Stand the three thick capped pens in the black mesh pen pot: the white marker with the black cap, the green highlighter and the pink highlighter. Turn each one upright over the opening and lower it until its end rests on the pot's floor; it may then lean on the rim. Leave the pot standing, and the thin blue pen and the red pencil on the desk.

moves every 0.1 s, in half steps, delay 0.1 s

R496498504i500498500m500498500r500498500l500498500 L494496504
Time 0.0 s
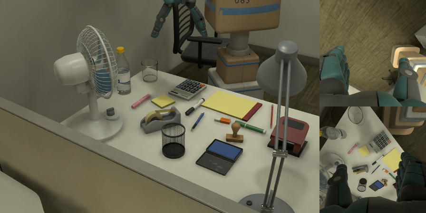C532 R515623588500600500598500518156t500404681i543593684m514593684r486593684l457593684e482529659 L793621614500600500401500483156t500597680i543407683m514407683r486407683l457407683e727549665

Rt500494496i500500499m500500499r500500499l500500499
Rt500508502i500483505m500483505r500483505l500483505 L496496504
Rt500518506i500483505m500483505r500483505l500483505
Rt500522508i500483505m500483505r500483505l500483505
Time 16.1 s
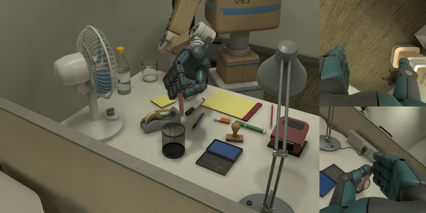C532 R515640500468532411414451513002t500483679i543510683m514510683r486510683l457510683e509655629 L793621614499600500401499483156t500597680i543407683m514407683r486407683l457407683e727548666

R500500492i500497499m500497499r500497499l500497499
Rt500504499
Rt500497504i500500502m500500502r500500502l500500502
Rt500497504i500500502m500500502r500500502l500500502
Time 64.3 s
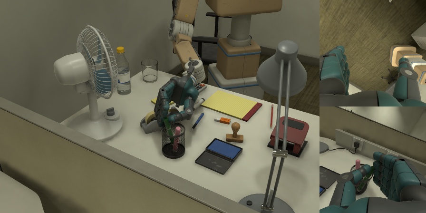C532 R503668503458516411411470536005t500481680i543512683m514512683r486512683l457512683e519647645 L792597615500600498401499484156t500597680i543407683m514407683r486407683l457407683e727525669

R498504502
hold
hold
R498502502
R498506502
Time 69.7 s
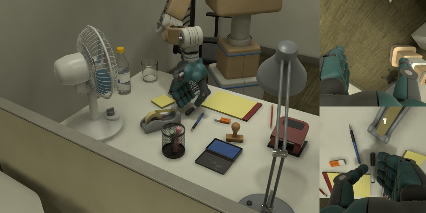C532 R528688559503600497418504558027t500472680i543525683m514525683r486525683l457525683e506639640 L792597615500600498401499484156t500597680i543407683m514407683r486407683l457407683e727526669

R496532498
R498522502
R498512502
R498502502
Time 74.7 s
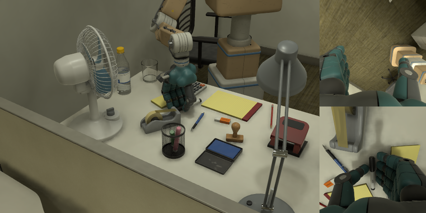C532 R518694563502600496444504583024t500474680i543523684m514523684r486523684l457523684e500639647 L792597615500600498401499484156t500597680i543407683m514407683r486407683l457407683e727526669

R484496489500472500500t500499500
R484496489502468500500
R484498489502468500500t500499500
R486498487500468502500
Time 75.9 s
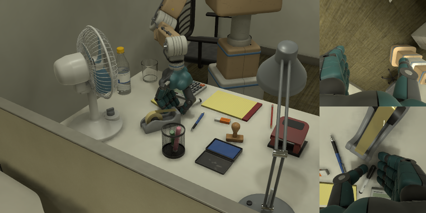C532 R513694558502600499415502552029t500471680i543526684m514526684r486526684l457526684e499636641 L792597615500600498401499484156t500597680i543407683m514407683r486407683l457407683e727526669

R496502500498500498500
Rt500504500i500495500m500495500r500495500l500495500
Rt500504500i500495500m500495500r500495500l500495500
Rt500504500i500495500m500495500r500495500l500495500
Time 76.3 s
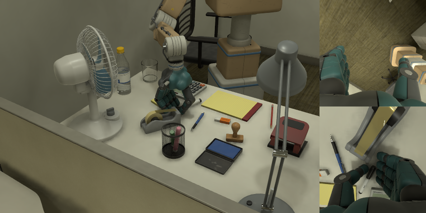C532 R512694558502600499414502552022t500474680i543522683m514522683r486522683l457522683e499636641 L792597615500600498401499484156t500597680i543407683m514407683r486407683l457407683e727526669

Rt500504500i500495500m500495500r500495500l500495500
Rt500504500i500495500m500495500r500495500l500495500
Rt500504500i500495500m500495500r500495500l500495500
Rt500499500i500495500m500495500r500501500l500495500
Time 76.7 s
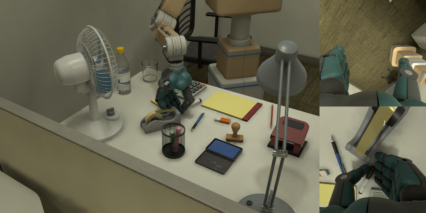C532 R512694558502600498414502551014t500477680i543517684m514517684r486517684l457517684e499636641 L792597615500600498401499484156t500597680i543407683m514407683r486407683l457407683e727526669

R500502502i500494500m500494500l500494500
Ri500494500m500494500l500494500
R500502502
Ri500494500m500494500l500494500
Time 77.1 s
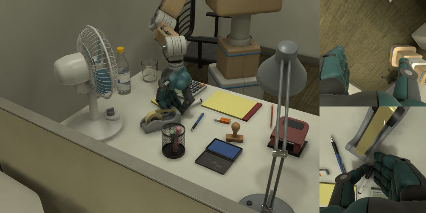C532 R512694558502600498414502551013t500475681i543514684m514514684r486514684l457514684e499635641 L792597615500600498401499484156t500597680i543407683m514407683r486407683l457407683e727526669

Rt500504499i500498499m500498499r500498499l500498499
Rt500509497i500497498m500497498r500497498l500497498
Rt500514495i500495497m500495497r500495497l500495497
Rt500514495i500495498m500495498r500495498l500495498
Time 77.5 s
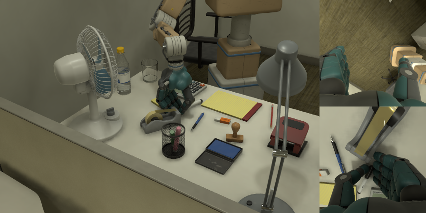C532 R512694558502600498414503551011t500475681i543512684m514512684r486512684l457512684e499635641 L792597615500600498401499484156t500597680i543407683m514407683r486407683l457407683e727526669

hold
hold
R498494504t500512496m500495498
R498488504
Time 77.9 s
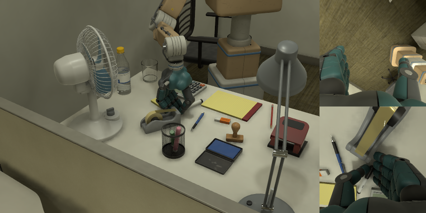C532 R512694558502600498414503551009t500477680i543512683m514512683r486512683l457512683e499636641 L792597615500600498401499484156t500597680i543407683m514407683r486407683l457407683e727526669

R500482506
R500478508500500500500
R498484506
hold
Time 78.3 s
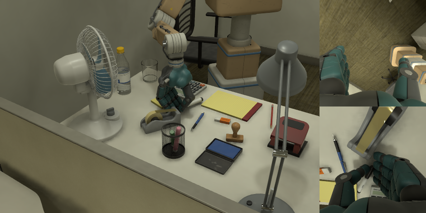C532 R513691559502600498414503552009t500477680i543512683m514512683r486512684l457512683e497635642 L792597615500600498401499484156t500597680i543407683m514407683r486407683l457407683e727526669

hold
hold
hold
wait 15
R500490502
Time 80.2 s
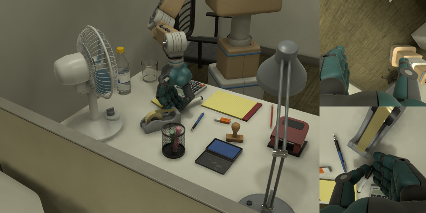C532 R512691559502600498414503552009t500477680i543512683m514512683r486512684l457512683e497635642 L792597615500600498401499484156t500597680i543407683m514407683r486407683l457407683e727526669

R498480504
R495470514
R493458524
R491430520
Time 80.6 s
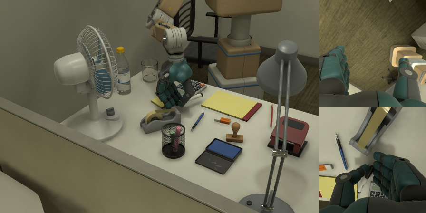C532 R512686561502600498414503552009t500477680i543512683m514512683r486512684l457512683e495634642 L792597615500600498401499484156t500597680i543407683m514407683r486407683l457407683e727526669

R492406506498498502500
R497398478486492507500
R502406454473486515500
R506416438467482521500
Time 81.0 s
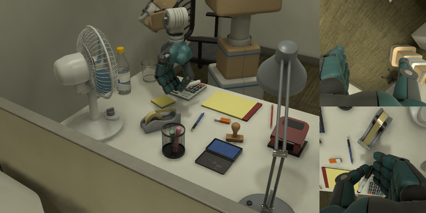C532 R512667559498599490412503548009t500477680i543512683m514512683r486512684l457512683e488627641 L792597615500600498401499484156t500597680i543407683m514407683r486407683l457407683e727526669

R509426432465482523500
R509436430465482525500
R507442426463482527500
R507448426463482529500
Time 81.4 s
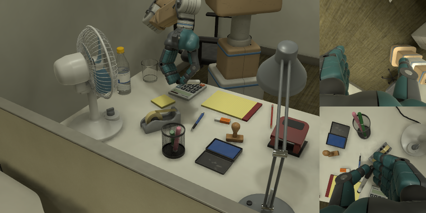C532 R513652543484592464406497535009t500477680i543512683m514512683r486512684l457512683e492627636 L792597615500600498401500484156t500597680i543407683m514407683r486407683l457407683e727526669

R509452426465482531500
R509456424465484533500
R507462424465486535500
R509464422465486537500
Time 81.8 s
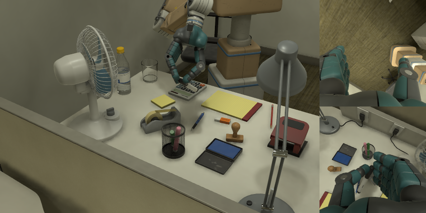C532 R515642526470574439405483526009t500477680i543512683m514512683r486512684l457512683e503632633 L792597615500600498401500484156t500597680i543407683m514407683r486407683l457407683e727525669

R509466422465486537500
R507472426467488537500
R507478428466490539500
R506484436469492537500t500511496r500494498
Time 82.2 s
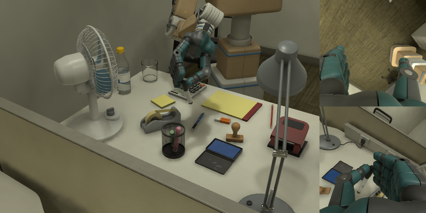C532 R517634508460547421410463524009t500477680i543512683m514512683r486512684l457512683e516638631 L792597615500600498401500484156t500597680i543407683m514407683r486407683l457407683e727525669

R506490448473494533500
R503496466479496523500
R503502482485496515500
R500502494
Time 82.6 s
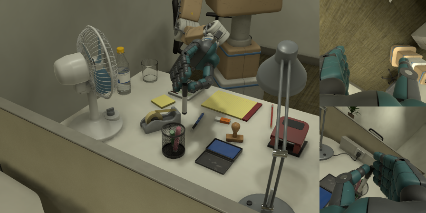C532 R518632498455524414419449528009t500477680i543512683m514512683r486512683l457512683e525641631 L792597615500600498401500484156t500597680i543407683m514407683r486407683l457407683e727525669

hold
R498498502498500500500
hold
hold
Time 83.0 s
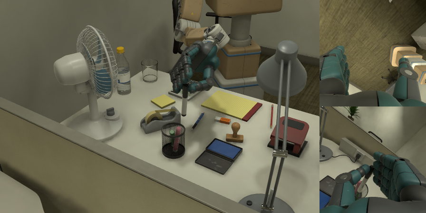C532 R518633497455521413420448529009t500477680i543512683m514512683r486512683l457512683e526641632 L792597615500600498401499484156t500597680i543407683m514407683r486407683l457407683e727525669

R482498503498500498500
R464500505496500496500
R450504504494500496500
R444510506492500494500
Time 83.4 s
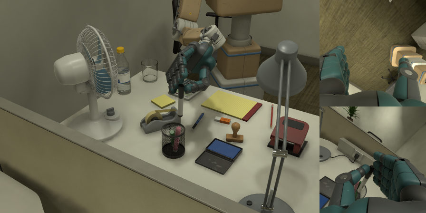C532 R514633497456520413419450530009t500477680i543512683m514512683r486512683l457512683e523641633 L792597615500600498401499484156t500597680i543407683m514407683r486407683l457407683e727525669

R444518506488500492500
R452526506486502491500
R470540505490502494500
R486550505492500496500
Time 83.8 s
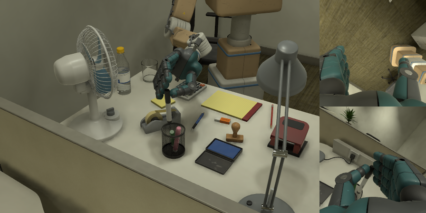C532 R503638498456515411416458535009t500477680i543512683m514512683r486512683l457512683e515641637 L792597615500600498401499484156t500597680i543407683m514407683r486407683l457407683e727525669

R494558506
R496558506
R498558506
R498558508
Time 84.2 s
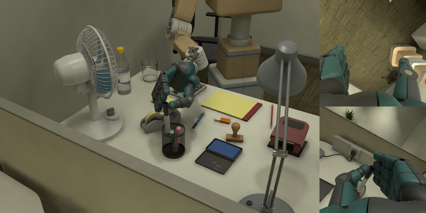C532 R502651498456513411416460535009t500477680i543512683m514512683r486512683l457512683e517643640 L792597615500600498401499484156t500597680i543407683m514407683r486407683l457407683e727525669

R496550508
R498544506
R498536504
R498528504
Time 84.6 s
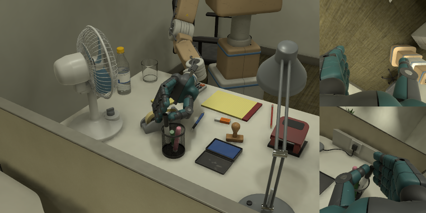C532 R502662499456513411416460535009t500477680i543512683m514512683r486512683l457512683e520645641 L792597615500600498401500484156t500597680i543407683m514407683r486407683l457407683e727525669

R496518504
R496510504
hold
hold
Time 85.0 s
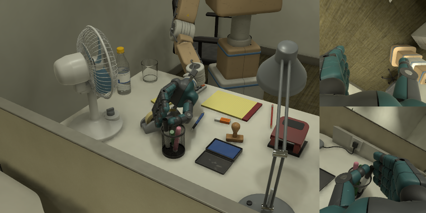C532 R502666500456513411416460535009t500477680i543512683m514512683r486512683l457512683e521645641 L792597615500600498401499484156t500597680i543407683m514407683r486407683l457407683e727525669

R498502502
R498506502
hold
hold
R498502504t500508498i500496499m500496499r500495498l500496499
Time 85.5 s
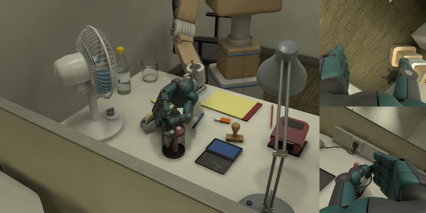C532 R502666499456513411416460536009t500477680i543512684m514512683r486512684l457512683e521645640 L792597615500600498401499484156t500597680i543407683m514407683r486407683l457407683e727525669

R498498504t500503499i500499499m500499499r500498499l500499499
Rt500494501i500507501m500507501r500507501l500507501
Rt500486502i500515501m500515501r500515501l500515501
Rt500483502i500516501m500516501r500516501l500516501
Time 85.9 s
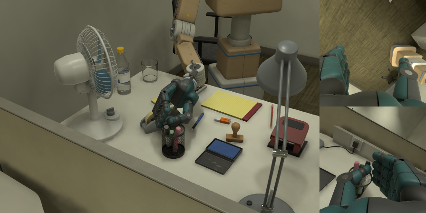C532 R502667499456514411416460535003t500482678i543511683m514511683r486511683l457511683e521645641 L792597615500600498401500484156t500597680i543407683m514407683r486407683l457407683e727525669

R498494502t500488501i500513500m500513500r500513500l500513500
R498486502502500498500t500493501
R498476504504500496500t500498500
R500462510506500496500
